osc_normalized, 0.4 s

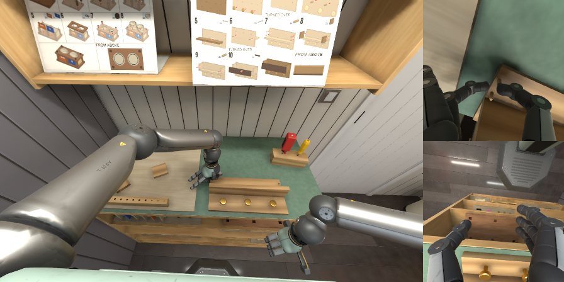R 260 -281 900, -1 1 -100, -20 98 1, 83, tips 0 -51 145, 23 50 147, 0 49 147, -23 50 147. L 541 27 893, -4 5 -100, 33 -94 -6, 11, tips 0 14 125, 23 -103 129, 0 -15 130, -23 -102 129. Base. Head 2 47. Camera 132 -1 1644, 68 3 -73, 4 -100 0

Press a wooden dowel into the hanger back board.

[0.003, 0.001, -0.001, 0.000, 0.000, 0.000, -0.32, 0.000, 0.000, 0.000, 0.000, 0.000, 0.000, 0.000, 0.000, 0.000, 0.000, 0.000, 0.000, 0.000, 0.004, 0.188, 0.000, 0.000, 0.000, 0.73, 0.000, 0.001, 0.000, 0.000, 0.000, 0.000, 0.000, 0.000, 0.000, 0.000, 0.000, 0.000, 0.000, 0.001, 0.001, 0.000, 0.000]
